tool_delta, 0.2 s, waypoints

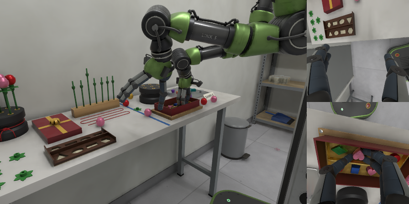R 151 305 890, -1 100 -3, -54 -3 -84, 21, tips 0 -20 145, 12 19 146, -12 18 147. L -34 184 569, -44 90 1, 78 38 49, 126, tips 0 75 145, 12 -74 147, -12 -74 147. Base. Camera 334, 0 31 95, 100 1 0

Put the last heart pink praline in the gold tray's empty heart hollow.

R500500500500500500485t500503499i500498499m500497499 L500500500 B500500500
